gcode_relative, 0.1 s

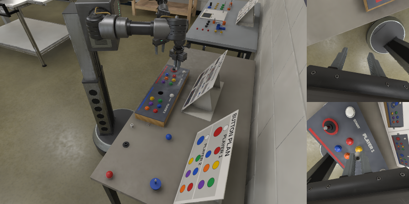R 504 -103 158, 0 0 -100, 73 -68 0, 14. L 402 180 117, 0 0 -100, -84 -54 0, 52. Base. Camera 317 -1189 907, 1 71 -70, 100 -3 -1

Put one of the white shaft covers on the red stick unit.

T1 G91 G1 X-0.2 Y22.4 Z-1.3 A0.1 B0.1 C3.1 S0.0
